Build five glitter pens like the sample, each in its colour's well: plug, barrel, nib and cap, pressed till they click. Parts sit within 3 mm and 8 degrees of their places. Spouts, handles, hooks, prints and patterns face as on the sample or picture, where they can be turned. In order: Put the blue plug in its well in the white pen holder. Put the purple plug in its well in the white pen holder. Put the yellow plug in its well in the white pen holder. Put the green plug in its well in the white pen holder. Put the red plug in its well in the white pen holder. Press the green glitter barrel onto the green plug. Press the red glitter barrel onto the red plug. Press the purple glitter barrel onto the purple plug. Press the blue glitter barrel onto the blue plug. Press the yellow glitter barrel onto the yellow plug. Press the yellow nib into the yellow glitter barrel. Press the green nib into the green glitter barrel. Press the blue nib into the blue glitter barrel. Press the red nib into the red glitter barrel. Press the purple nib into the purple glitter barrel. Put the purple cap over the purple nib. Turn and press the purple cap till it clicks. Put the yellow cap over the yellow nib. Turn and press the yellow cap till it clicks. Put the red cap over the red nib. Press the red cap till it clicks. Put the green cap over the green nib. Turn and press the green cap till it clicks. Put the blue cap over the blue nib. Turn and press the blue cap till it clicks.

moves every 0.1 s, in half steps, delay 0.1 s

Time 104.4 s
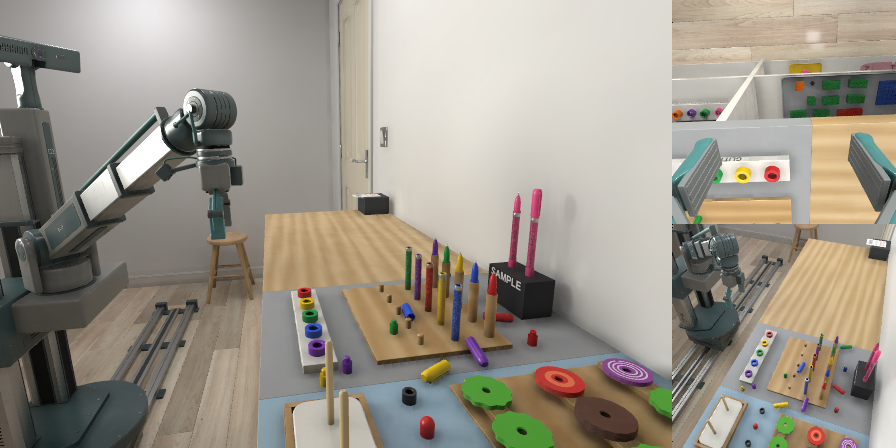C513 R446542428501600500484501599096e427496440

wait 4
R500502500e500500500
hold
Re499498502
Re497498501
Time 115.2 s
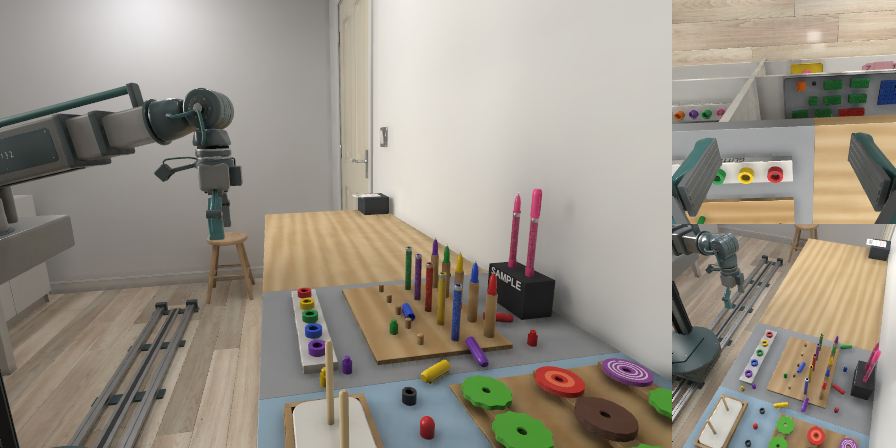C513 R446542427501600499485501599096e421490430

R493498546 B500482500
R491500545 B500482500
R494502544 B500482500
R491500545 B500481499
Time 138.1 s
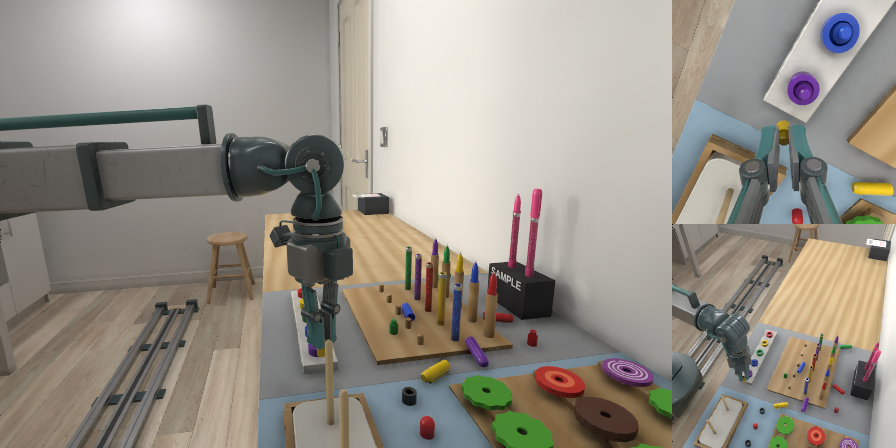C513 R495560371500600500561500579007e470505372

R478476627500358500500
R476490635502378501500
R474502641502410501500
R475512637502448501500
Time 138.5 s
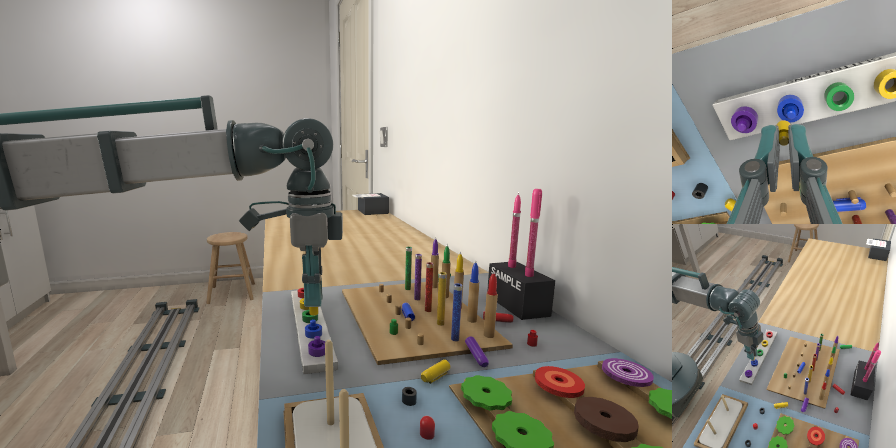C513 R491557393500600500494500600008e466502391

R478522627500476500500
R481524604
R486522575
R491514545
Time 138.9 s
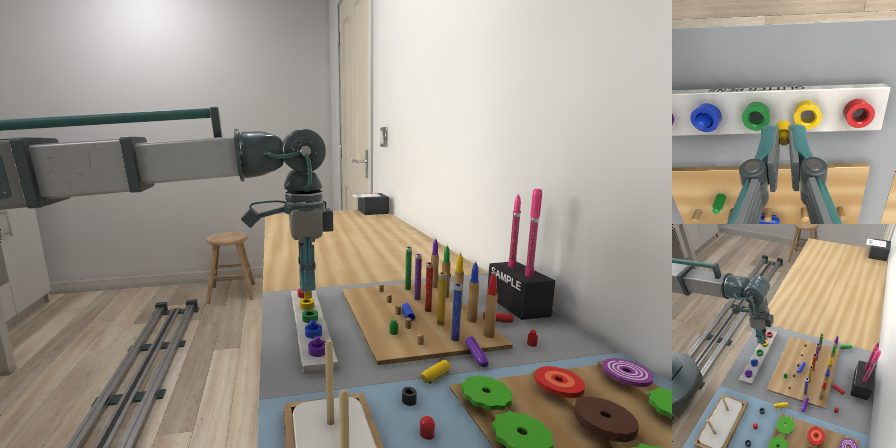C513 R487561412500600499483501599008e463505407

hold
hold
R501500503
hold
hold
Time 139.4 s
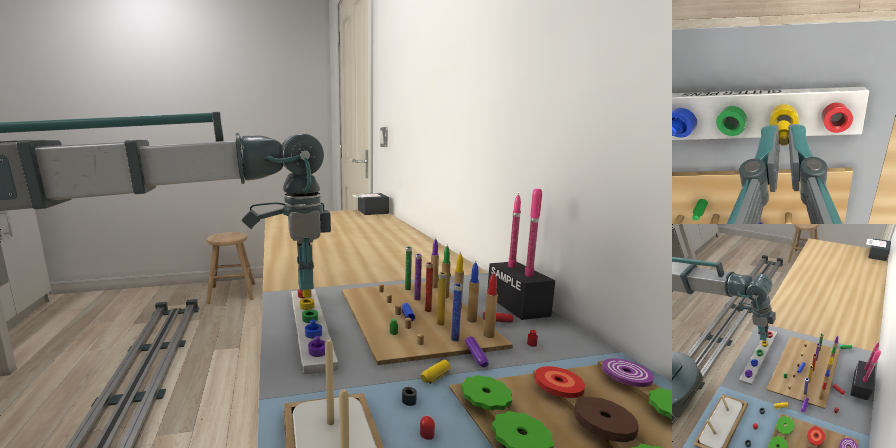C513 R487562415500600500483500599008e463506409

R500500500
R500502500
R500508500
R500516500
R500520500
R500522500
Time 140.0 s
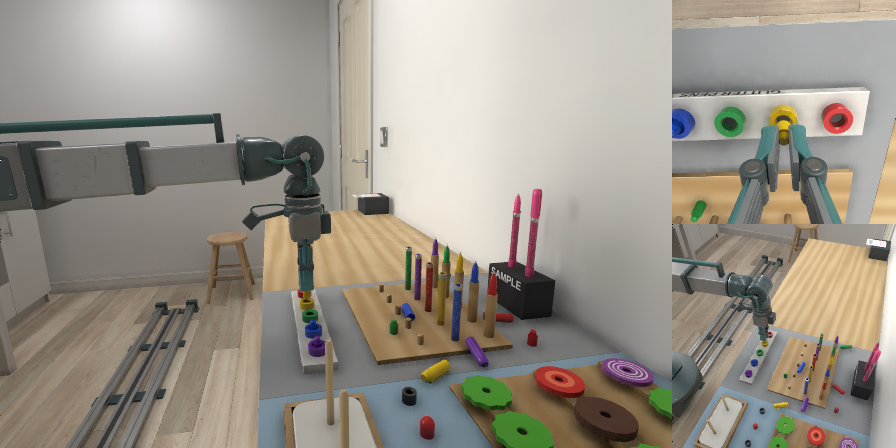C513 R487563415500600500483500599008e463508409

R500520500
R500518500
R500514500
R500508500500500500514
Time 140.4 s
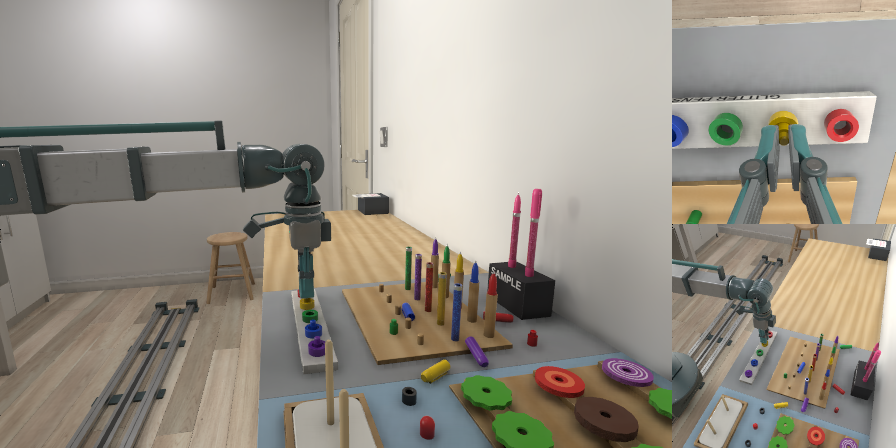C513 R487567415500600500483500599008e463510409

R500504500
hold
hold
hold
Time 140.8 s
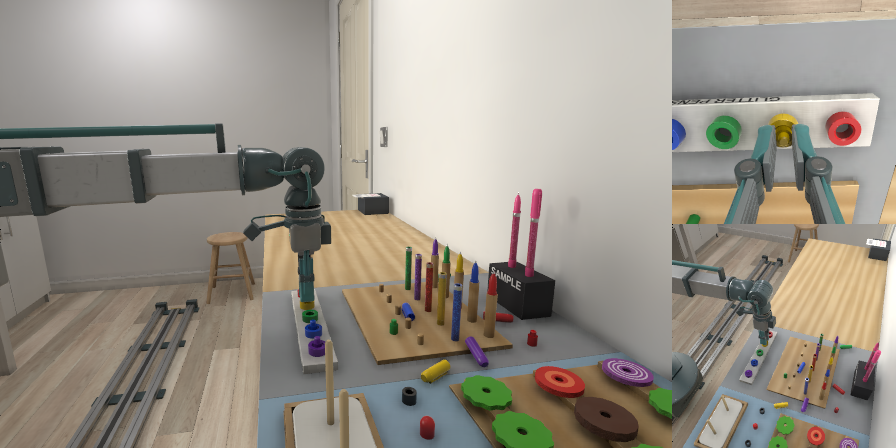C513 R487567415500600500483500599022e463511409

hold
R500498500
R500488500
R504478497
R525468484
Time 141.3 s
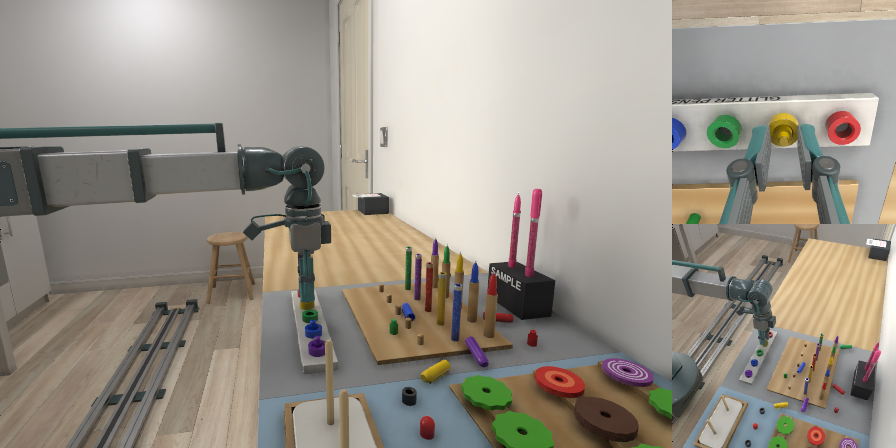C513 R487566415500600500483500599022e463509409

R553466466
R585474446
R608486432
R619496426
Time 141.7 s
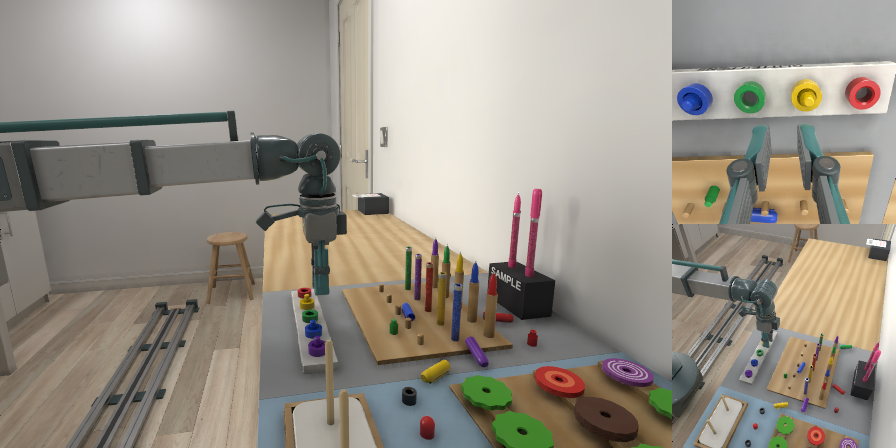C513 R498561407500600500483500599022e474505403

R622504424
R612510429
R598514438
R574514454
